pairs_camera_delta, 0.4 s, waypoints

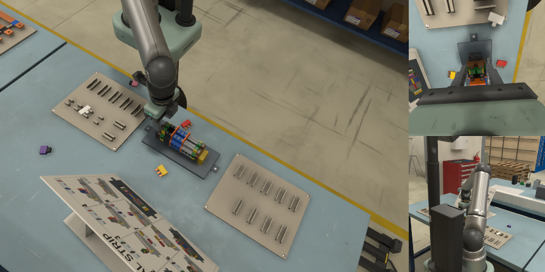R -131 -47 877, -11 50 86, 52 -71 48, 48. Base. Camera 840, 12 -50 -86

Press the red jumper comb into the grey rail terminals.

position x=+46 y=-36 z=+34 rotation rx=-0.8 ry=+4.0 rz=+8.0
